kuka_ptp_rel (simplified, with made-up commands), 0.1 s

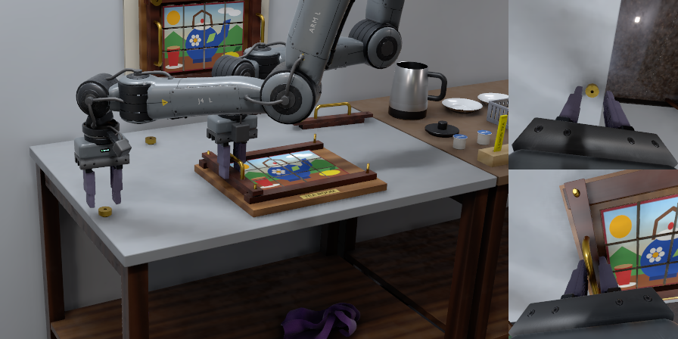R joints 3 -4 -48 85 -18 -90 -74, 300 81 46, 0 0 -100, -64 -77 0, 24. L joints 9 1 8 80 -2 -88 -50, 477 304 38, 0 0 -100, 70 71 0, 40. Torso joints 537. Base. Camera -310 1622 707, 32 -87 -37, -93 -35 3

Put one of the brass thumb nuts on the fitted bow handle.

R: PTP_REL {A1 0.18, A2 -0.13, A3 -0.12, A4 -0.41, A5 0.06, A6 0.21, A7 0.06}
R: GRIP(0.2)
L: PTP_REL {A1 0.16, A2 0.06, A3 -0.02, A4 -0.99, A5 -0.03, A6 0.83, A7 0.03}
